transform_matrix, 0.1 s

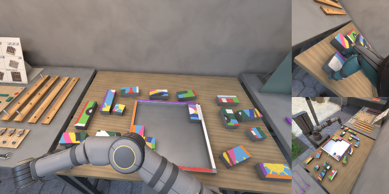R 236 533 30, 0 0 -100, 100 -1 0, 59, tips 13 3 105, 18 73 106, 3 74 105. Base. Camera 20 166 669, 70 5 -71, 7 -100 0
matrix: 0.009 1.000 0.002 0.236 1.000 -0.009 0.003 0.533 0.003 0.002 -1.000 0.030; gripper: 0.059; thumb: 0.013 0.003 0.105; index: 0.018 0.073 0.106; middle: 0.003 0.074 0.105
base: 0.000 0.000 0.000

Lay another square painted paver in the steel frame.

matrix: 0.009 1.000 0.002 0.236 1.000 -0.009 0.003 0.533 0.003 0.001 -1.000 0.030; gripper: 0.057; thumb: 0.013 0.005 0.105; index: 0.018 0.074 0.106; middle: 0.004 0.074 0.105
